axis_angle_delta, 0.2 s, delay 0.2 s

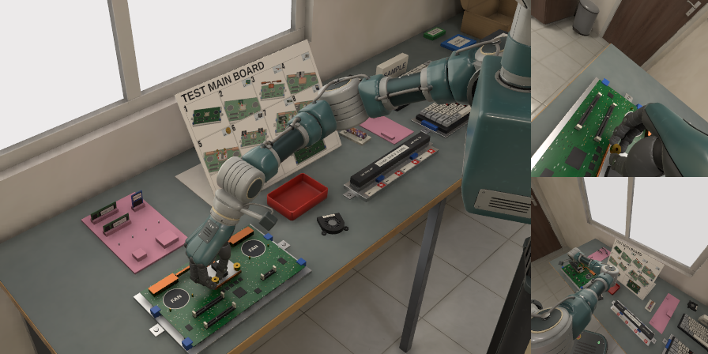R 540 160 850, -5 -7 -100, 53 84 -9, 6, tips 13 36 124, 23 58 125, 6 55 124, -9 40 59, -21 40 54. Base. Camera 188 949 1802, 23 -75 -63, -96 -29 0

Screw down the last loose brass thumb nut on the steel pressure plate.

position: 0.1 0.3 0.2; rotation: 0.01 -0.02 -1.00 27.7; gripper: 0.0; thumb: 0.5 1.3 -0.4; index: -0.1 -0.5 -0.2; middle: 0.0 -0.4 -0.2; ring: 0.0 0.1 -0.2; little: 0.0 0.1 -0.2
base: 0.0 0.0 0.0
